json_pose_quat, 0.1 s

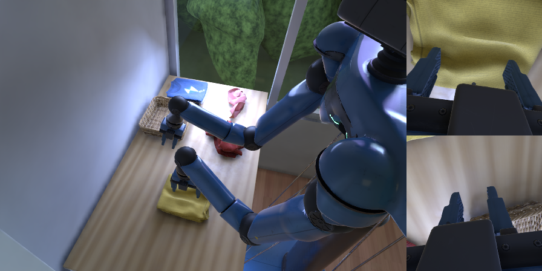R 589 -167 122, 21 7 -98, 98 1 21, 36. L 459 3 63, 0 0 -100, 100 -3 0, 89. Base. Camera 280 533 1036, 15 -64 -75, -97 -25 3
{"right": {"position": [0.589, -0.167, 0.122], "rotation": [0.049, 0.697, 0.708, 0.097], "gripper": 0.036}, "left": {"position": [0.459, 0.003, 0.063], "rotation": [0.002, -0.716, -0.698, -0.001], "gripper": 0.089}, "base": [0.000, 0.000, 0.000]}

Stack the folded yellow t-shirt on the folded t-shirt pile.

{"right": {"position": [0.588, -0.167, 0.122]}, "left": {"position": [0.462, 0.007, 0.068], "rotation": [0.002, -0.769, -0.640, -0.001], "gripper": 0.084}}
